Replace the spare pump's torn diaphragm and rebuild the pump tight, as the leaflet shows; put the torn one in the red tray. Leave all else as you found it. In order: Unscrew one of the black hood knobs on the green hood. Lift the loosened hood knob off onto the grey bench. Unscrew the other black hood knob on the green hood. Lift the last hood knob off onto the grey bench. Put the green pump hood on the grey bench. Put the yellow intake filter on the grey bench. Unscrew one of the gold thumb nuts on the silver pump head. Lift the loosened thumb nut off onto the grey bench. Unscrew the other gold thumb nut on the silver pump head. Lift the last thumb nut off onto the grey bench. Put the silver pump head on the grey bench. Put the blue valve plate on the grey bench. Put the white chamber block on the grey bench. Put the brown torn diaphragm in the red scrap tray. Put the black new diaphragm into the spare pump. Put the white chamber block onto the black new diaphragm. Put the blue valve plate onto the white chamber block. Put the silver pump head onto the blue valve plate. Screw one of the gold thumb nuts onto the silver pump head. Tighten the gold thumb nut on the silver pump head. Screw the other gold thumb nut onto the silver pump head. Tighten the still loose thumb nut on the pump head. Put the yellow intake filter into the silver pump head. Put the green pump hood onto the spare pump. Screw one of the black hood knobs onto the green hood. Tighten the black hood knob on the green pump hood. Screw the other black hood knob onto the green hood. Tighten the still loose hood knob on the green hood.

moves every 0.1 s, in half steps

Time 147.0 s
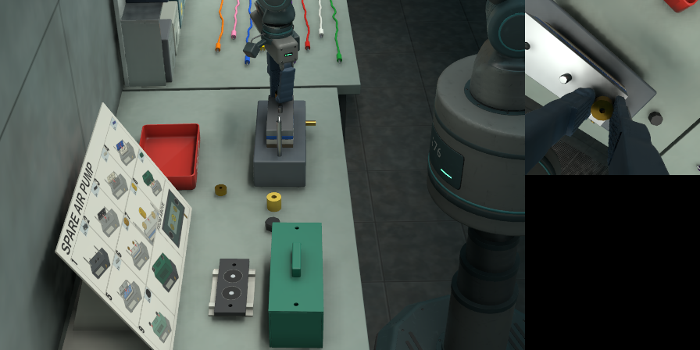C537 R502754660500600501463499593023e563616649

R499498496498450499500
R496498495499416498500
R495498491499392498500
R497498488498382501500
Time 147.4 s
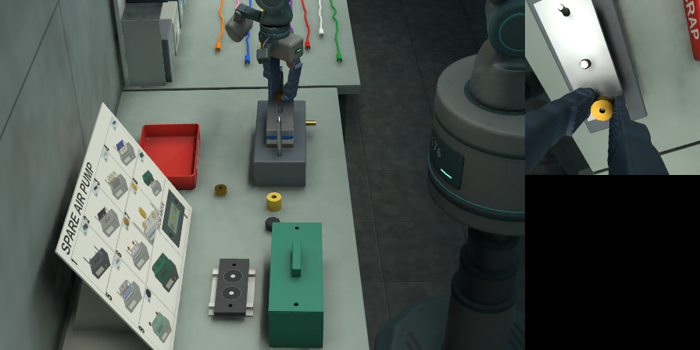C537 R501754658500600501415499553023e562617648

R499498488498378501500
R500498487498376499500
R502498487498376499500
R505498488499378498500
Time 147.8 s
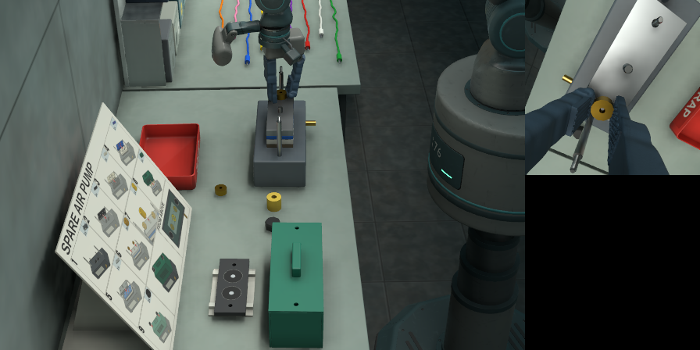C537 R500754656499600501405500468023e562617647

R507498490499378498500
R510498491499376498500
R512498492499376498500
R513498494499376498500
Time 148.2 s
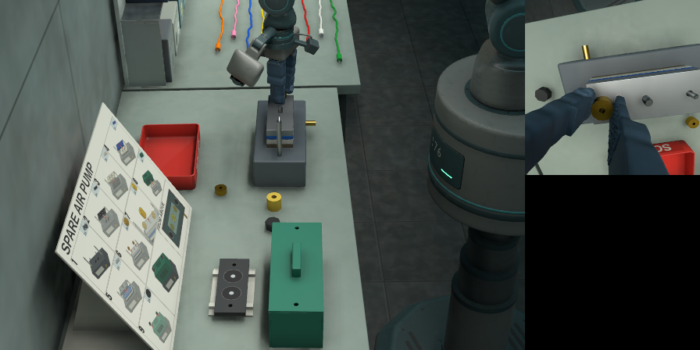C537 R502754654499600500465500406023e563616646

R513498496501378498500
R514498498501378498500
R513498502501376498500
R512498505501376498500
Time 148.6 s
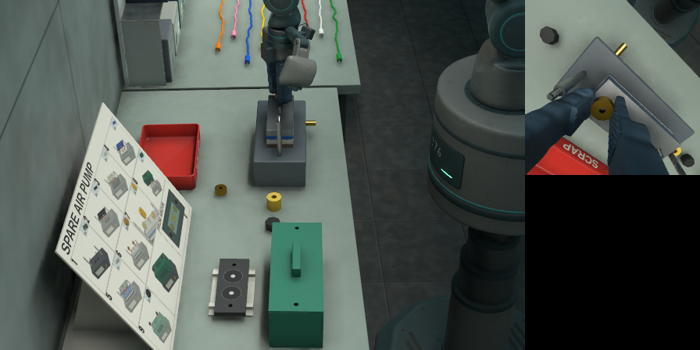C537 R505754655499600500551500414023e564615647

R510498505502378499500
R509498508502378499500
R507498508502376499500
R505498509502376499500
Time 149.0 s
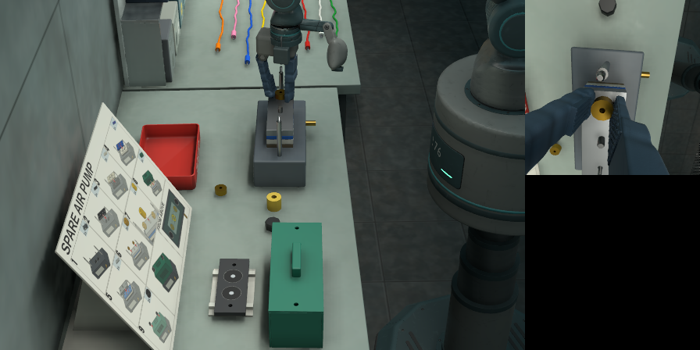C537 R506754657500600500599500485023e565615648

R503498510502376499500
R500498508502376499500
R498498509502376499500
R496498507502386499500
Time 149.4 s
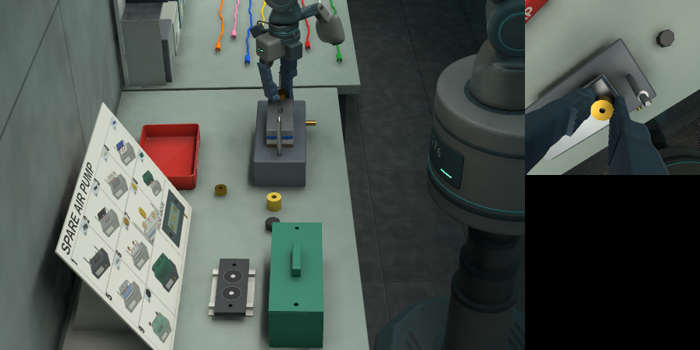C537 R505754659500600500574500567023e565615649

R495498504500400500500
R498498501500430500500
R500498500501466502500
hold
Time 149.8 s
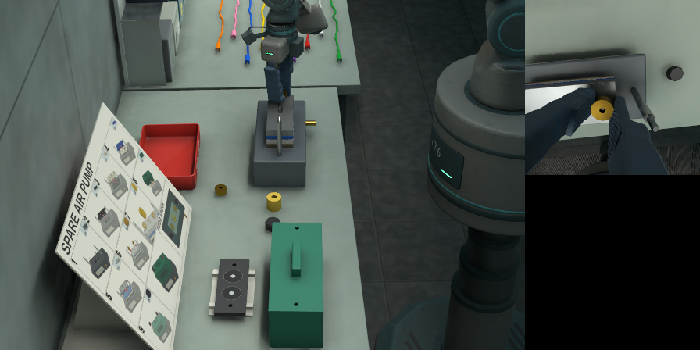C537 R504754660500600500541500591023e564615649

hold
R503498497500500500510
R503498497500500500506
hold
hold
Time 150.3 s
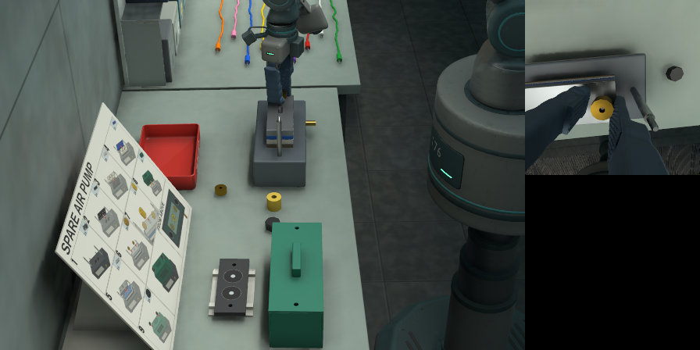C537 R504754660500600500541500591029e564615649

R503498497500502500500
R504498501500512500500
R506498500500524500500
R508496500501546502500
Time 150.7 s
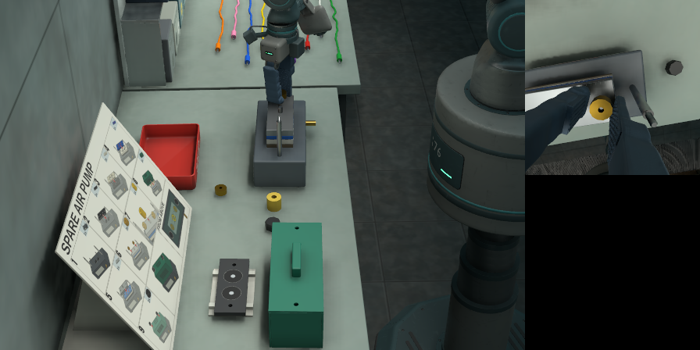C537 R505754660500600500551500586029e564615649

R511496495501566502500
R512498490500590500500
R509498487500610500500
R506498486500622500500
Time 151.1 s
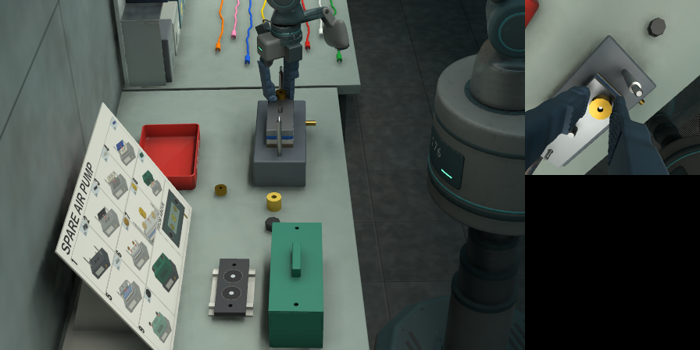C537 R506754658500600500594500534029e565615648

R506496484500624500500
R504496484500624500500
R499498484500622500500
R496498485500622500500
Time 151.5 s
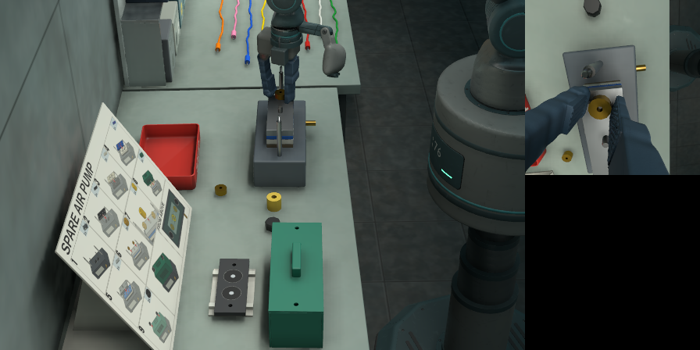C537 R506754655500600501586500448029e565614647

R492498488500622500500
R489498491501624502500
R488498493501624502500
R486498496501624502500
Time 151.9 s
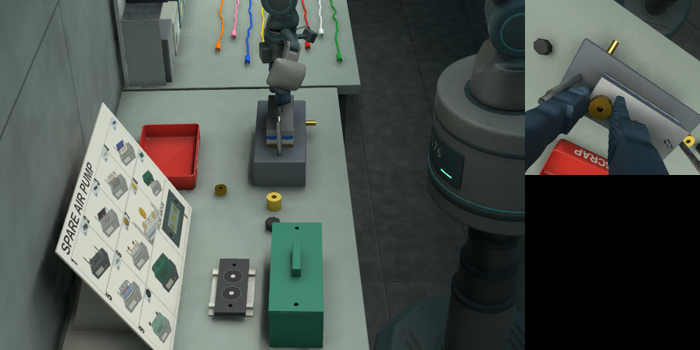C537 R503754653500600501513501401029e564615646

R487498500501622502500
R488498501501622502500
R489496505501624502500
R492496509501624502500
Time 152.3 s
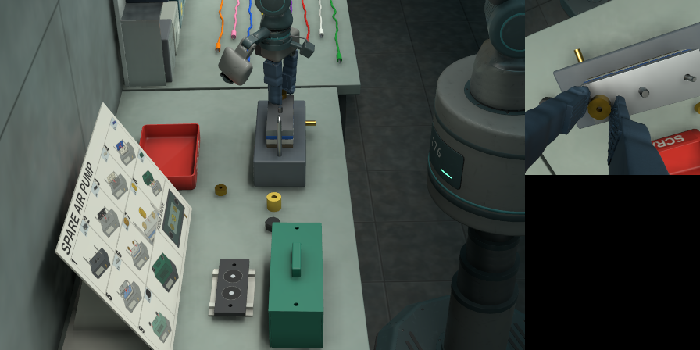C537 R501754654500600501431501427029e562617646

R493498510501622502500
R496498514501622502500
R500498515501624502500
R504496513501624502500
